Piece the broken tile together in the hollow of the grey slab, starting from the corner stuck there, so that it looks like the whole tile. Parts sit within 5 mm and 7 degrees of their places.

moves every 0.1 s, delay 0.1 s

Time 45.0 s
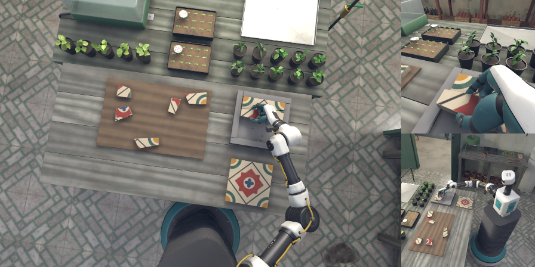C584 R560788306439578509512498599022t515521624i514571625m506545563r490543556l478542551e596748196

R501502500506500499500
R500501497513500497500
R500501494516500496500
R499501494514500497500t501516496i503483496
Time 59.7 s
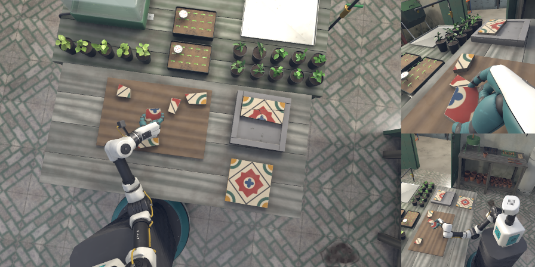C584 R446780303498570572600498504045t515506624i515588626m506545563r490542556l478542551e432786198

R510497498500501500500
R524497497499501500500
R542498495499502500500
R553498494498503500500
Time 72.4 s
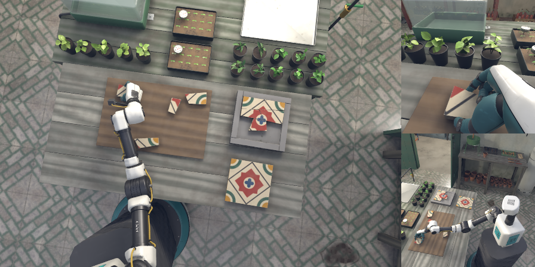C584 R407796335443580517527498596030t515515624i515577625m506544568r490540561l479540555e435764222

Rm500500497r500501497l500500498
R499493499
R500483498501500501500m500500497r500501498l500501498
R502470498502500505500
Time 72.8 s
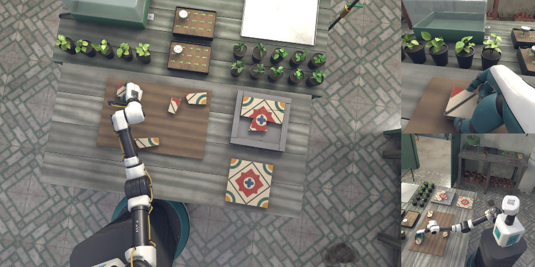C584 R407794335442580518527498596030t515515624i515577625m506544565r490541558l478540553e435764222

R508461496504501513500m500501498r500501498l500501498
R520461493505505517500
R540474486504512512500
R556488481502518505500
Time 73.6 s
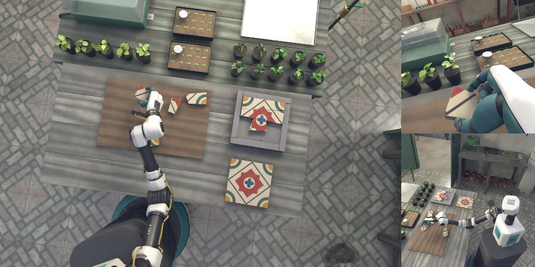C584 R438780326439566544558499582031t515515624i515577625m506545563r490542556l478541551e455779210

R564499480500521499500
R564498480500521499500
R565498480500522500500
R563498481500521500500
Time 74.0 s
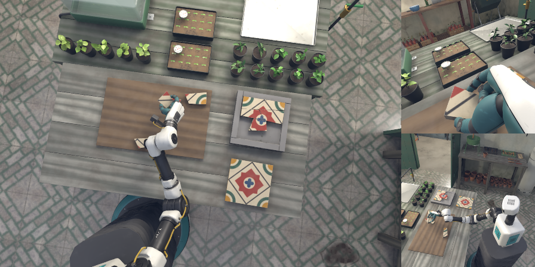C584 R468780318457566561581498558031t514515624i515577625m506545563r490542556l478541551e476782199

R563499481500521499500
R563497480500521499500
R562497480500521500500
R562497481500521500500
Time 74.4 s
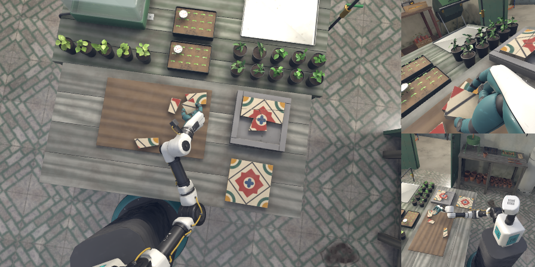C584 R494780310477567571595498532031t514515624i515577625m506545563r490542556l478541551e493776192

R562498481499521500500
R563498481499522499500
R563498481500522499500
R562498481500521500500
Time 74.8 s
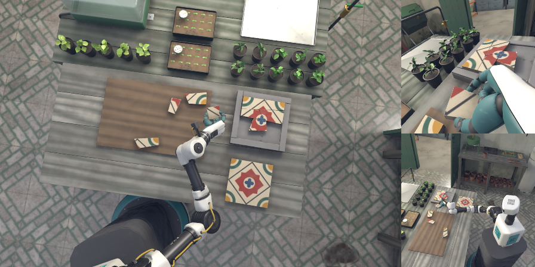C584 R518780304496567574600498507031t514515624i515576625m506545563r490542556l478541551e504769189

R563497481500521500500
R559499482497520500500
R550504485493518501500
R536508490489513502500
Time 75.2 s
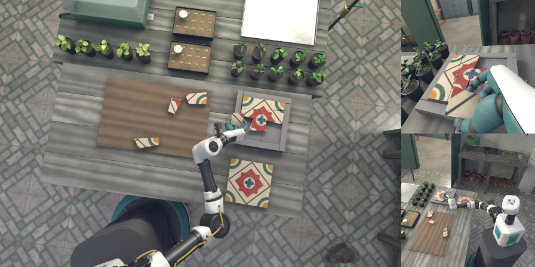C584 R546781296518570569597499476031t514515624i515576625m506545563r490542556l478541551e512760188

R517511496487507503500
R504509499489502503500
R498504500494500502500t503520497i502481497r500501500l500501500
hold
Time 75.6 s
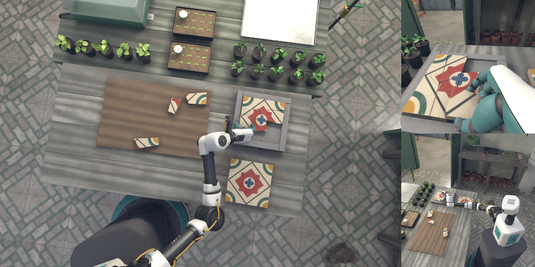C584 R551786295519580557595499470031t515515624i515577625m506545563r490542556l478541551e507762195

hold
hold
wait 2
R498499498
R498501498499500499500
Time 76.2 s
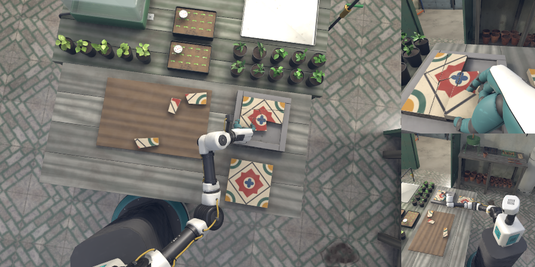C584 R550786295519580557595499470031t515515624i515577626m506545563r490543556l478542551e506762195

R499503498
R499503498499500499500
R501502499
R502502499499500498500
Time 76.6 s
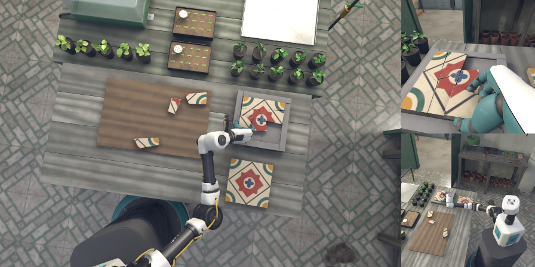C584 R550788294520580556595497470031t515515625i515577626m506545563r490543556l478542551e505763195

R501501500499500495500
R498501499499500491500
R497501499499500489500
R497500499499500490500t501512498i501488498
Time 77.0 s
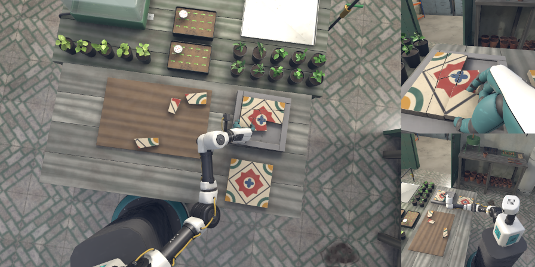C584 R551789295527579555595488470031t516515625i515577626m506545563r490543556l478542551e501767196

Rt500502500i500498500
Rt500498500i500502500
Rt500496500i500504500
Rt500493500i500508500m500500502r500499501l500499501
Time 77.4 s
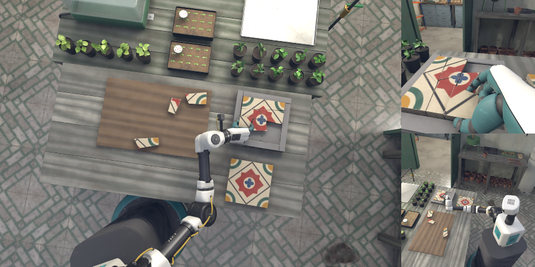C584 R551790295532578554594482471033t515513625i515578626m506545563r490543556l478542551e500768197

Rt500495500m500499506r500499504l501498504
Rt500498500i500504500l500499503
Rm500500506r500499507l501498505
Rt499500500i500499500m500500506l500500503
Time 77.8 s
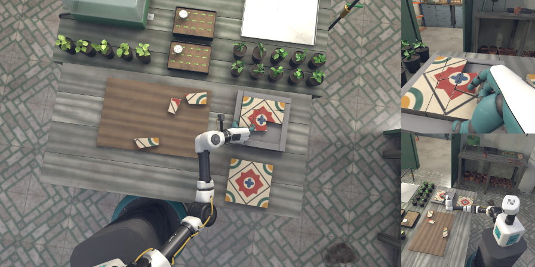C584 R551790295532578554594482471041t516508625i515586626m506544568r490542560l478541554e500768197

Rr500499505l500500503
Rl500500502
hold
Rl501499502
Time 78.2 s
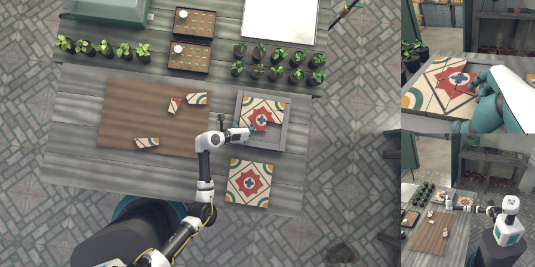C584 R551790295532578554594482471040t515509625i515585626m506544574r490540566l479539559e500768197

hold
R500492498502500501500
R499484498504500502500
R496477498511499506500
R488476499518499510500t500502500i500498500
R470482502515499508500t500503500i500497500
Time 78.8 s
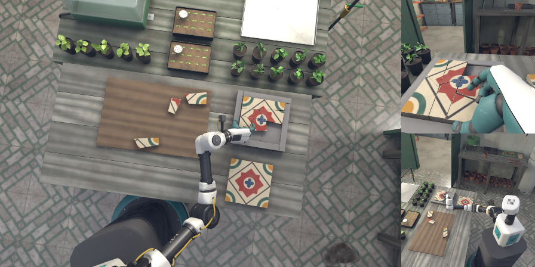C584 R550784295527573562595490470040t515509625i515585626m506544574r490540566l479539560e508763192

R451490506508500505500t500501500i500499500
R439496509t500505500i500495500
R436497511500501500500t500501500i500500499
R437498510t500505500i500495500
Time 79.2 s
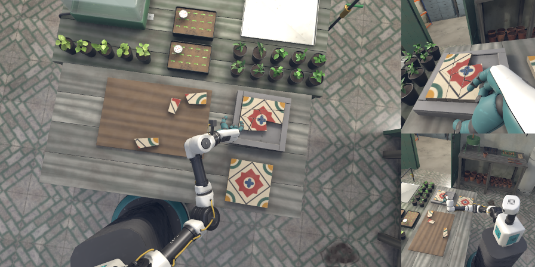C584 R530780298523568570595500469035t515512625i515581626m506544574r490540566l479539560e495773197

R437498510t500498500i500502500
R438498509499500500500t500498500
R438498509499501500500
R438498509
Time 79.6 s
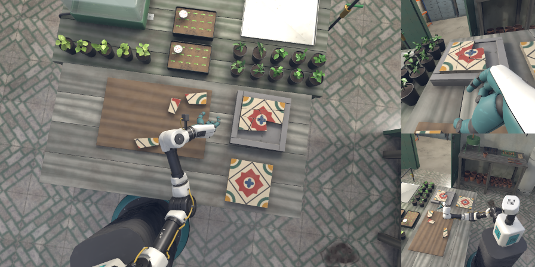C584 R508780302524568569595499468035t515512625i515581625m506544574r490540566l479539560e476779203

R437499510
R438498509500500500500
R440498509499501500500
R447503508496501501500
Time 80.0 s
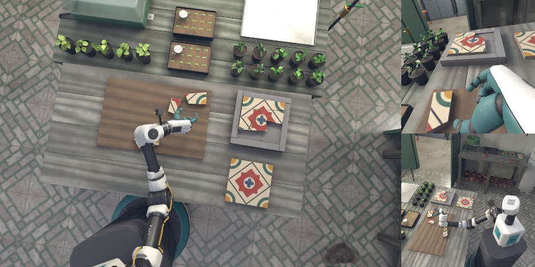C584 R479780307525569568594499467036t515511625i515582625m506544574r490540566l479539560e448779211

R456509507492500503500
R474512504490500504500
R490511502490500504500
R499507500493500502500
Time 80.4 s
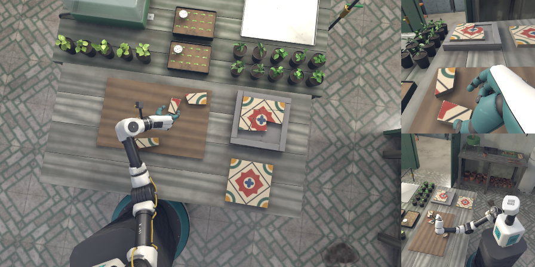C584 R464784310523577560594498466036t515511625i515582625m506544574r490540566l479539560e438773215

R500502499
hold
hold
R502504506
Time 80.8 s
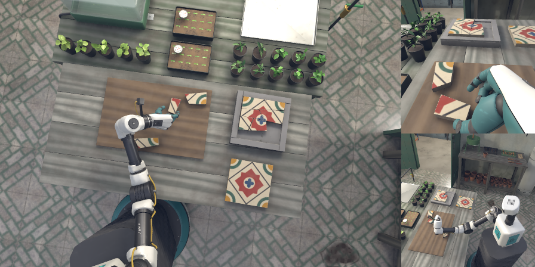C584 R464786310522580556594498467036t515511625i515582625m506544574r490540566l479539560e438773216

R505511514
R507516518501500501500
R506517515
R503515508
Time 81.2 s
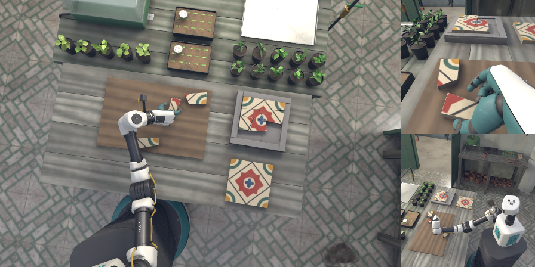C584 R466792316521580556594499466036t515511625i515582625m506544574r490540566l479539560e438770218

R500512502
R499506499
hold
hold
